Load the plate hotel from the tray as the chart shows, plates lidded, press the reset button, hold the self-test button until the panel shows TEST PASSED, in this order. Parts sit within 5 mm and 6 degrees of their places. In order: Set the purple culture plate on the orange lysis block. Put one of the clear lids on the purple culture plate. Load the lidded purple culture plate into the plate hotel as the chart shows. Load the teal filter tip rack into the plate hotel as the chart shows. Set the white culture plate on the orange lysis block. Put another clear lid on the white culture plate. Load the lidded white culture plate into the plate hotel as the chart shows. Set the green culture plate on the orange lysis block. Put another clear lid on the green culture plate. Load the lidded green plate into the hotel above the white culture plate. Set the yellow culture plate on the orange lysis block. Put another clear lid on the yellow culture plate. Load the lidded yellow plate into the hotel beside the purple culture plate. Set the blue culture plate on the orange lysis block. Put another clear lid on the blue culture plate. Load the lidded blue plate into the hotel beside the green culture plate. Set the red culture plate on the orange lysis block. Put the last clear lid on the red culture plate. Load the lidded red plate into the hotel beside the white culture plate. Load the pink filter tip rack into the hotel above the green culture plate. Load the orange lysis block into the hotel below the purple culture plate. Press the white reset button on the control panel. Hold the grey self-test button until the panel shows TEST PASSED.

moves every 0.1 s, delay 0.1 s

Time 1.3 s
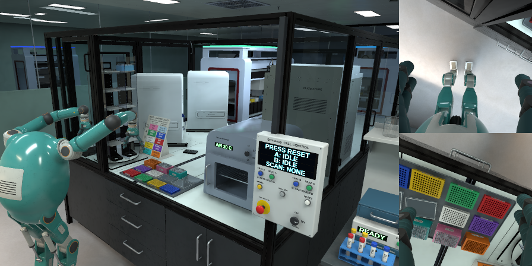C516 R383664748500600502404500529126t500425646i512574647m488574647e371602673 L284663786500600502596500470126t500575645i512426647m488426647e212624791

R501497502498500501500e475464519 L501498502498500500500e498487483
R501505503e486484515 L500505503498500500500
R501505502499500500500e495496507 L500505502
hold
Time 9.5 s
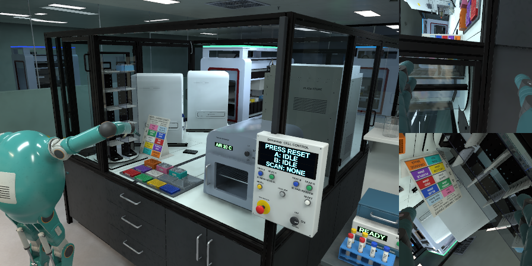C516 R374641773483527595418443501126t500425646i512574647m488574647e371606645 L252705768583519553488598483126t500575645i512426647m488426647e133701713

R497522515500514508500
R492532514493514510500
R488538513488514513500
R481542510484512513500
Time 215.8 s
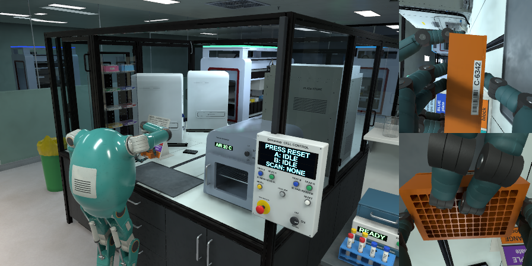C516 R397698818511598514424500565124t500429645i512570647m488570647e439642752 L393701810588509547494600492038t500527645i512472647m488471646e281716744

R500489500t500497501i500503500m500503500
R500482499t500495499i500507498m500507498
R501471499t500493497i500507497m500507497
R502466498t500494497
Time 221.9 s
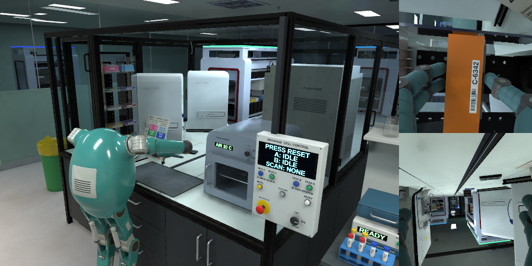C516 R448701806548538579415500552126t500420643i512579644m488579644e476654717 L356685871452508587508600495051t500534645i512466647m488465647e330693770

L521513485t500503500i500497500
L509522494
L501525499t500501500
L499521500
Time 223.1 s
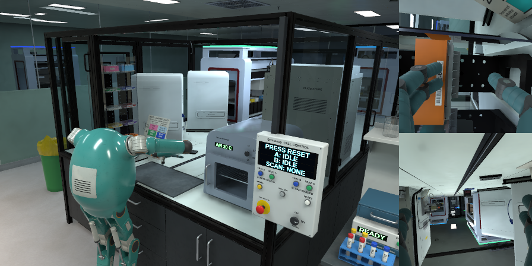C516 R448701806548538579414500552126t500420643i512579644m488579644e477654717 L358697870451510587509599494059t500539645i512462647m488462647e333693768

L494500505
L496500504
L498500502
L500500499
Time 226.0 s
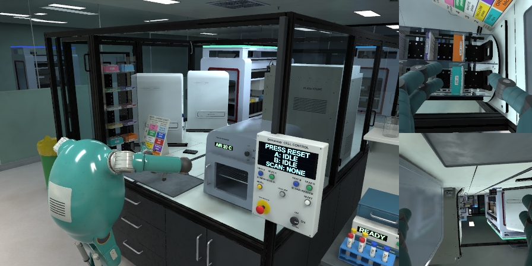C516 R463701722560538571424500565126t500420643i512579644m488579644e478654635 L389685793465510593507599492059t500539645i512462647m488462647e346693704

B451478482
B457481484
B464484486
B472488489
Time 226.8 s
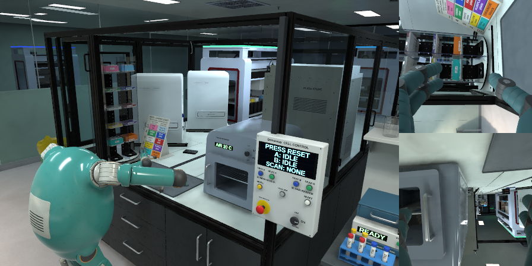C516 R465701682565537566429500570126t500420643i512579644m488579644e473654590 L396685759472510596507599491059t500539645i512462647m488462647e347693670

B500493497
B499489495
B498486493
B497482492
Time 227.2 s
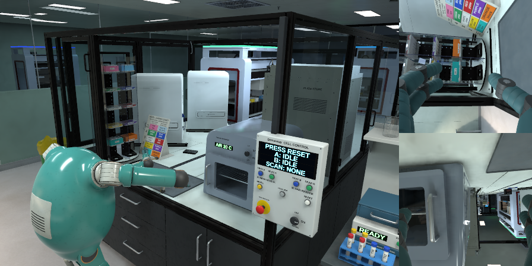C516 R469701679566538565430500571126t500420643i512579644m488579644e475654587 L401685757473510596507599491059t500539645i512462647m488462647e350693669

B497479490
B496476489
B496473488
B496470487
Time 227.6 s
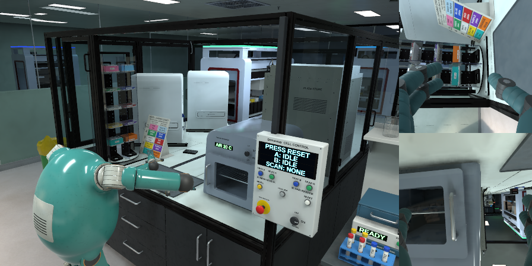C516 R479701669568538563432500573126t500420643i512579644m488579644e481654577 L413685748476510597506599491059t500539645i512462647m488462647e358693662

B496469485
B495467484
B495466484
B495464483
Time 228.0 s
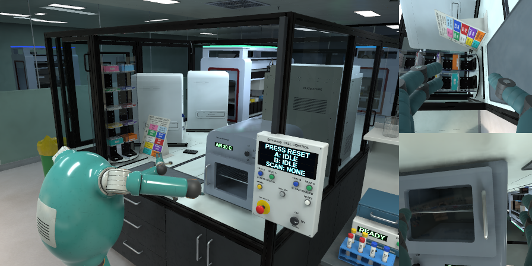C516 R493701652571538560435500576126t500420643i512579644m488579644e491654561 L431685735481510598506599491059t500539645i512462647m488462647e372693652

B495463482
B495462483
B495462483
B495463483
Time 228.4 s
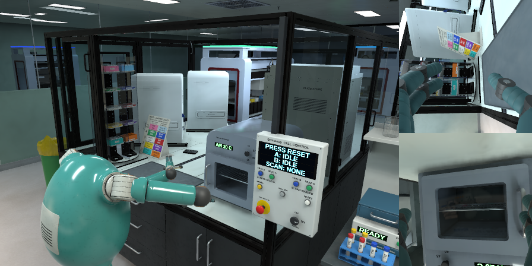C516 R508701633574538556439500580126t500420643i512579644m488579644e501654542 L450685718486510598505599490059t500539645i512462647m488462647e387693639

B495463482
B495464483
B495465484
B495467485
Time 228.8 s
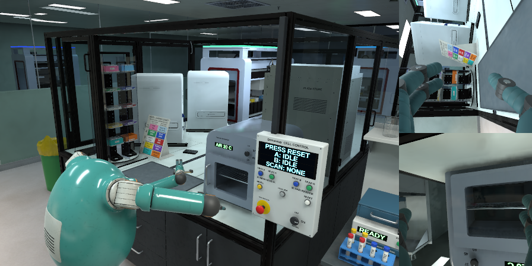C516 R522701613577538552444500583126t500420643i512579644m488579644e510654523 L469685701491510599505599490059t500539645i512462647m488462647e401693625

B495469485
B496471486
B497474488
B497477489
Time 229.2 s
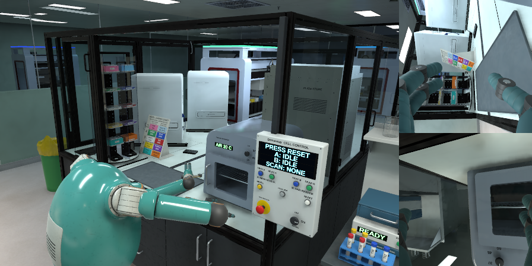C516 R532701595579538549447500585126t500420643i512579644m488579644e517654505 L484685686496510599504599490059t500539645i512462647m488462647e413693613

B497480490
B498483492
B498486494
B498489495
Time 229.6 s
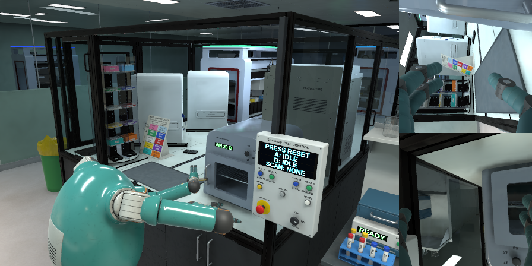C516 R539701584580538547450500587126t500420643i512579644m488579644e521654494 L492685676499510599504599490059t500539645i512462647m488462647e420693605

B499493497
hold
hold
hold
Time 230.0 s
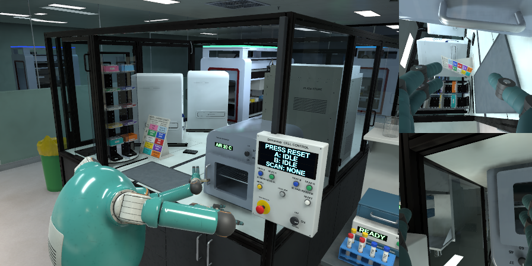C516 R540701581581538546451500587126t500420643i512579644m488579644e522654490 L495685674499510599504599490059t500539645i512462647m488462647e423693602

hold
hold
hold
hold
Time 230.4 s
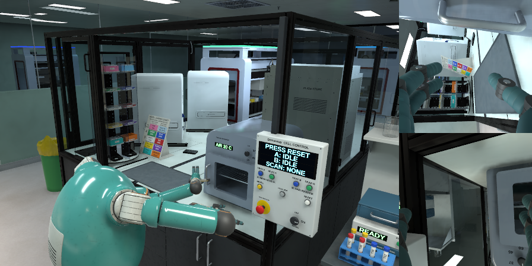C516 R540701581581538546451500587126t500420643i512579644m488579644e522654490 L495685674499510599504599490059t500539645i512462647m488462647e423693602

R502501493
R504503483
R507506470
R510507461
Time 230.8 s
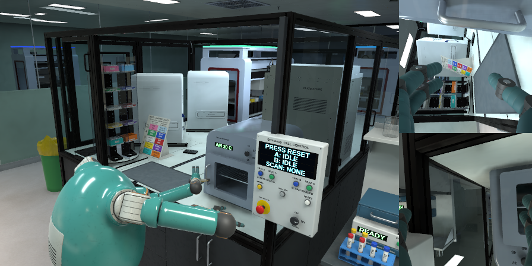C516 R541702576580538546451500587126t500420643i512579644m488579644e522653487 L495685674499510599504599490059t500539645i512462647m488462647e423693602

R511509454
R512509451e494486456
R513508451e491483457
R514506451e488482458
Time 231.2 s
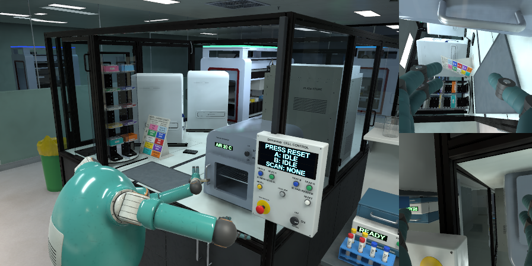C516 R547706556581538546451500587126t500420643i512579644m488579644e521649468 L495685674499510599504599490059t500539645i512462647m488462647e423693602

R515501452e485479459
R518498451e483475461
R520490455
R522484458
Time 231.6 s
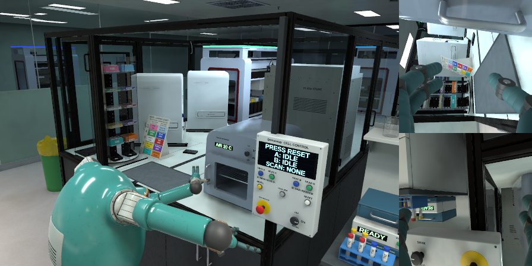C516 R554706534581538546451500587126t500420643i512579644m488579644e514640450 L495685674500510599504599490059t500539645i512462647m488462647e423693602

R524476462
R525471465
R526467470
R526463474
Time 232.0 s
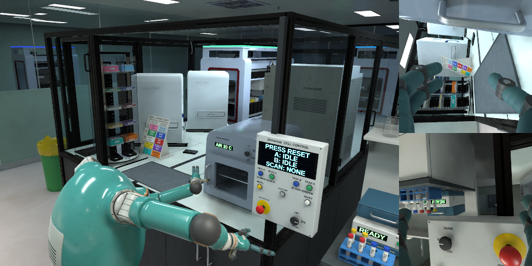C516 R565695518581538546451500587126t500420643i512579644m488579644e504626437 L495685674499510599504599490059t500539645i512462647m488462647e423693602

R526462476
R526462476
R526462476
R526461476
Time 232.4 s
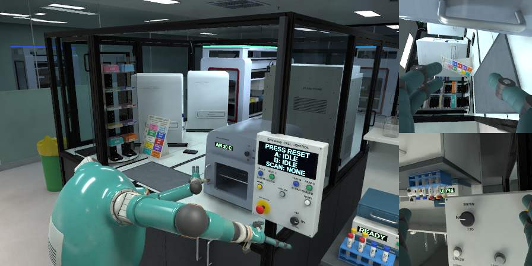C516 R578676506581538546451499587126t500420643i512579644m488579644e492613429 L495685674499510599504599490059t500539645i512462647m488462647e423693602

R526461477
R526462477
R524465478
R522468480
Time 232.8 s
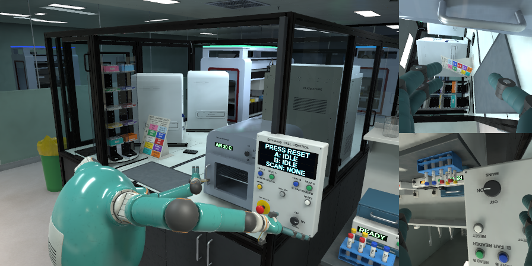C516 R588661497580538546451499587126t500420643i512579644m488579644e488609428 L495685674499510599504599490059t500539645i512462647m488462647e423693602

R517475485
R511484491
R506492496
hold
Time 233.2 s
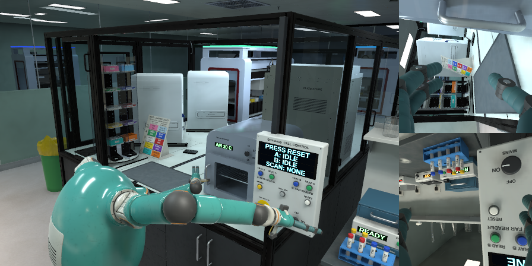C516 R595652491580538546451499587126t500420643i512579644m488579644e486604429 L495685674499510599504599490059t500539645i512462647m488462647e423693602

hold
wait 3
R499500500
hold
hold
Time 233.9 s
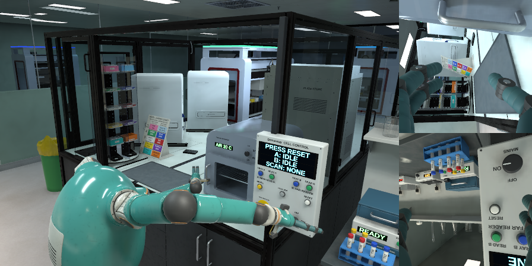C516 R595652491581538546451499587126t500420643i512579644m488579644e486603430 L495685674499510599504599490059t500539645i512462647m488462647e423693602

hold
R506501502
R512500503499499500500
R514500504
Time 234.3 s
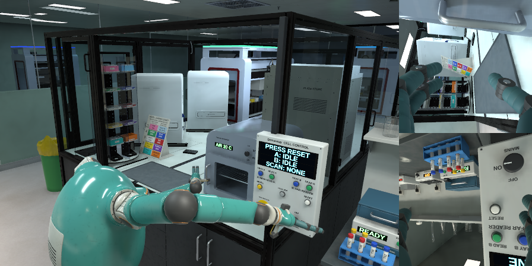C516 R597652491581538546451499587126t500420643i512579644m488579644e487604430 L495685674499510599504599490059t500539645i512462647m488462647e423693602

R513500504
R512500504
R512499504
R513500504
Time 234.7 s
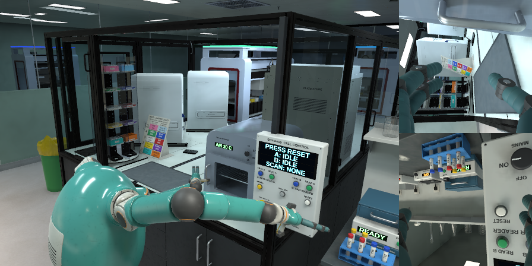C516 R602652493580538546450500587126t500420643i512579644m488579644e492604434 L495685674499510599504599490059t500539645i512462647m488462647e423693602

R513500504
R513500504500499500500
R513500504
R514501504e510500513
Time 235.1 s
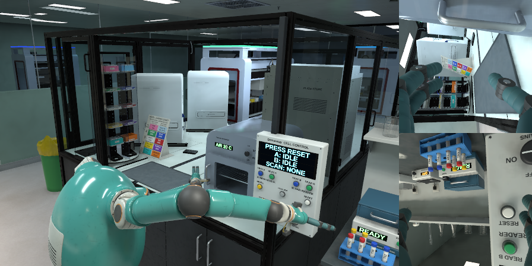C516 R608651494580538546450500587126t500420643i512579644m488579644e496604439 L495685674499510599504599490059t500539645i512462647m488462647e423693602

R514501505e511500515
R514501508e511501517 Le500499500
R514501510e510502518
R511500510e509501516
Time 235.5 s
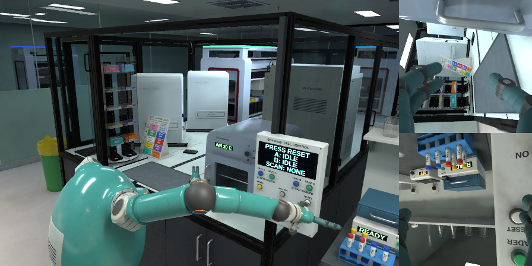C516 R615651497580538546450500587126t500420643i512579644m488579644e500605446 L495685674499510599504599490059t500539645i512462647m488462647e423693602

R508504508
R504501505
R502499504500500500500
R498499500m500499501
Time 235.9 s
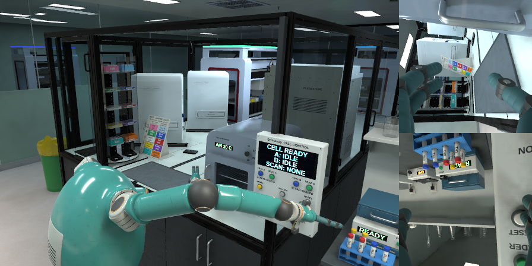C516 R617652498580537547449500586126t500420643i512579644m488580643e503605450 L495685673500510599504599490059t500539645i512462647m488462647e423693602

R491499496
R485499494m500499501
R481499495
R480499497m500501500
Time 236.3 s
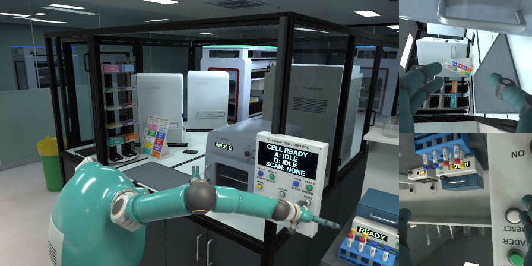C516 R612651497580538547449500586126t500420643i512579644m488579644e500605446 L495685674499510599504599490059t500539645i512462647m488462647e423693602

R477500507500501500500m500501500
R472500519
R470500525e492501489
R470499525e493497495
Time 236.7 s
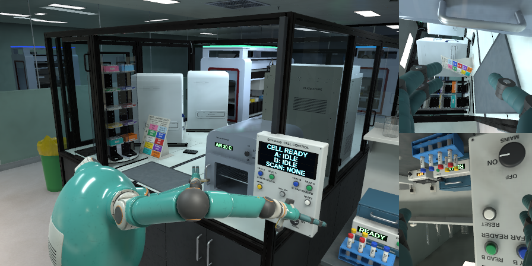C516 R599652504580538546450500587126t500420643i512579644m488580644e494605436 L495685674499510599504599490059t500539645i512462647m488462647e423693602

R475499520
R483501515
R491499508
R497500502
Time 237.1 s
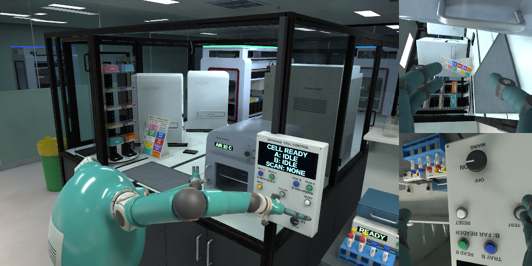C516 R591652511580538546450500587126t500420643i512579644m488580644e493604435 L495685674499510599504599490059t500539645i512462647m488462647e423693602

hold
hold
R503500505
R506500509e508507502
R508501508e509504506
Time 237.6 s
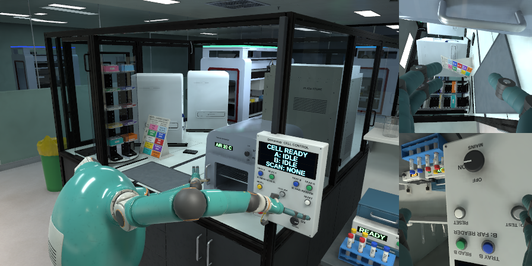C516 R592651512580538547450500586126t500420643i512579644m488580644e494605435 L495685674499510599504599490059t500539645i512462647m488462647e423693602

R508500509e508500509
R508500510
R507500510
R504500506m500499500
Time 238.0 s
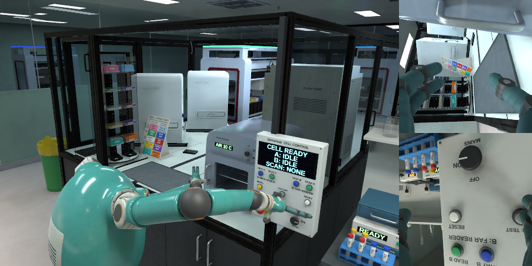C516 R595652515580538546450500587126t500420643i512579644m488580644e497605440 L495685674499510599504599490059t500539645i512462647m488462647e423693602

R502500503500500500500
hold
hold
hold
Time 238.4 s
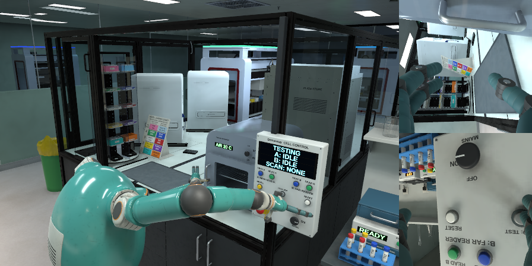C516 R596652516580538547449500586126t500420643i512579644m488580644e498605441 L495685674499510599504599490059t500539645i512462647m488462647e423693602

Rm500499500
hold
hold
Rm500498501
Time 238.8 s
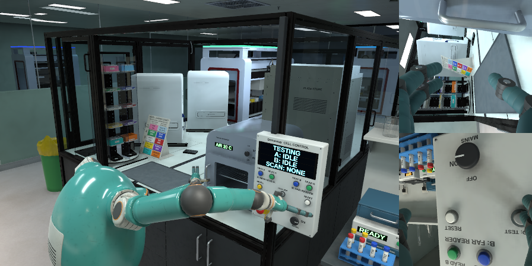C516 R596652517580538548449500586126t500420643i512579644m488579643e498605441 L495685674499510599504599490059t500539645i512462647m488462647e423693602

hold
hold
hold
hold
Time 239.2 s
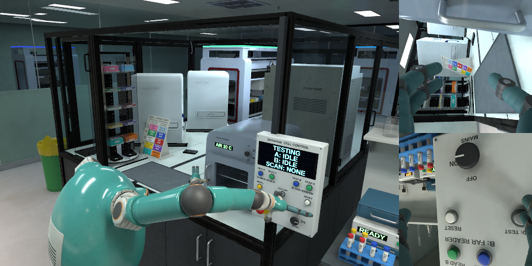C516 R596652517580538548449500586126t500420643i512579644m488579643e498605441 L495685674499510599504599490059t500539645i512462647m488462647e423693602

hold
hold
hold
hold
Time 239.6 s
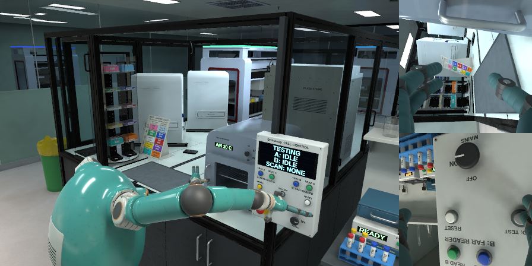C516 R596652517580538548449500586126t500420643i512579644m488579643e498605441 L495685674499510599504599490059t500539645i512462647m488462647e423693602

Rm500498502
hold
hold
hold
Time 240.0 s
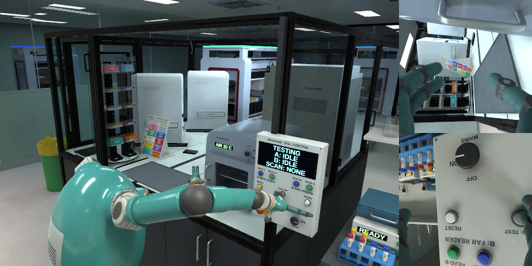C516 R596652517580538548449500586126t500420643i512579644m488579644e498605441 L495685674499510599504599490059t500539645i512462647m488462647e423693602

hold
hold
hold
hold
Rm500498500
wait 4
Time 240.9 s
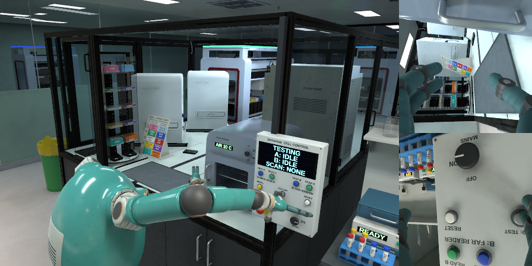C516 R596652517579538548449500586126t500420643i512579644m488579643e498605441 L495685674499510599504599490059t500539645i512462647m488462647e423693602

hold
hold
R496499495
R490499491
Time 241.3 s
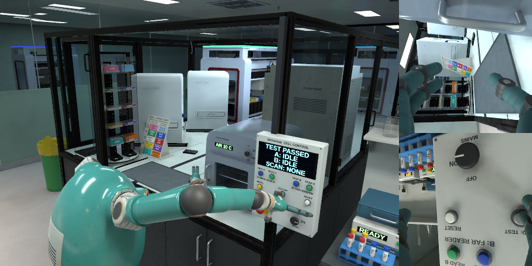C516 R596652516580538548449500586126t500420643i512579644m488579643e498605441 L495685674499510599504599490059t500539645i512462647m488462647e423693602

R486499490e494539468
R483501487500501500500m500500501e493555464
R482502484m500501500
R481502483
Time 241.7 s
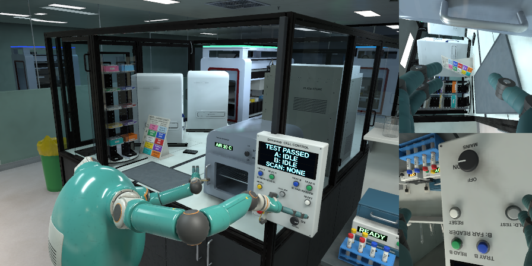C516 R589652511580538546450500587126t500420643i512579644m488578644e495619429 L495685674499510599504599490059t500539645i512462647m488462647e423692602

R476498483
R475499481
R480499483
R489499490
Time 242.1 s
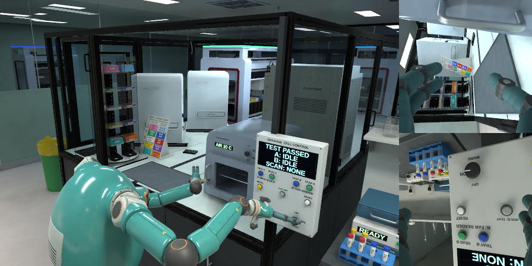C516 R579652503580538546450500587126t500420643i512579644m488579644e487636419 L495685674499510599504599490059t500539645i512462647m488462647e423692602

R496500497
hold
hold
hold
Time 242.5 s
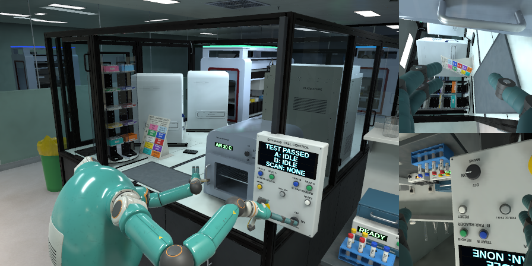C516 R577652502580538546450500587126t500420643i512579644m488579644e485639417 L495685674499510599504599490059t500539645i512462647m488462647e423692602

hold
hold
hold
hold
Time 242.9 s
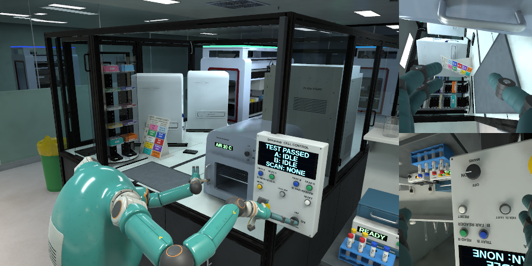C516 R577652502580538546450500587126t500420643i512579644m488579644e485639417 L495685674499510599504599490059t500539645i512462647m488462647e423692602

hold
hold
hold
hold
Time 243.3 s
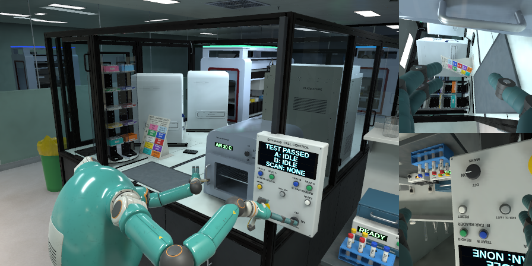C516 R577652502580538546450500587126t500420643i512579644m488579644e485639417 L495685674499510599504599490059t500539645i512462647m488462647e423692602

hold
hold
hold
hold
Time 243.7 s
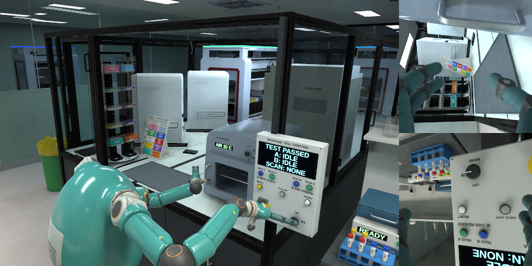C516 R577652502580538546450500587126t500420643i512579644m488579644e485639417 L495685674499510599504599490059t500539645i512462647m488462647e423692602

done
